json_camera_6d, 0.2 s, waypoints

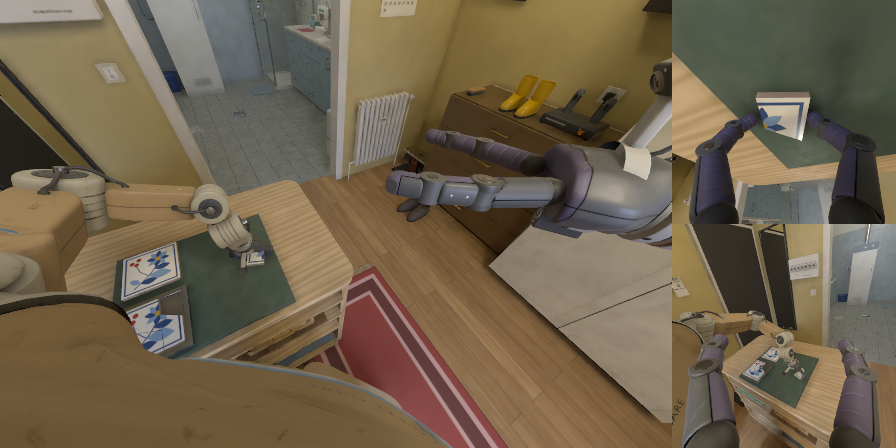R 85 -65 211, -88 -32 36, 48 -51 72, 126, tips 0 -74 146, 0 74 147. L -262 100 728, -8 37 93, -98 12 -13, 58, tips 0 35 146, 0 -39 147. Base. Camera 649, 2 -66 -75
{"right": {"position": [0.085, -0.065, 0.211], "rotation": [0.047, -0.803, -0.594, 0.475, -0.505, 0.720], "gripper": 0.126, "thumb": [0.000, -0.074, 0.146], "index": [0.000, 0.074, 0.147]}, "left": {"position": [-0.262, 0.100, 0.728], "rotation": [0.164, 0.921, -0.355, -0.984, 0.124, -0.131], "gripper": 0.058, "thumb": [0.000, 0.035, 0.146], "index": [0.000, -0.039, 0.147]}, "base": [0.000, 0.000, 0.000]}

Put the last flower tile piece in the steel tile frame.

{"right": {"position": [0.085, -0.065, 0.211], "rotation": [0.056, -0.807, -0.588, 0.472, -0.498, 0.728], "gripper": 0.126, "thumb": [0.000, -0.074, 0.146], "index": [0.000, 0.074, 0.147]}, "left": {"position": [-0.263, 0.102, 0.729], "rotation": [0.161, 0.921, -0.355, -0.984, 0.123, -0.126], "gripper": 0.037, "thumb": [0.000, 0.024, 0.146], "index": [0.000, -0.027, 0.147]}, "base": [0.000, 0.000, 0.000]}
